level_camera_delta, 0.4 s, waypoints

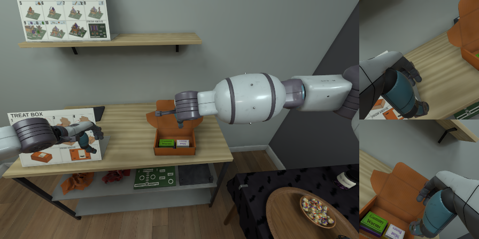R 5 442 525, 0 97 23, -1 -23 97, 54, tips 22 20 153, 30 95 154, 6 95 154. L -391 511 429, 11 99 11, 4 11 -99, 54, tips 22 -21 153, 29 -95 154, 6 -95 154. Base. Camera 706, 0 65 76, 100 0 0

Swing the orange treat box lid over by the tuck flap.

R480440550517501500489t500506500i500495500m500494500 L570480560512501477490t500496500i500505500m500506500 B501501500
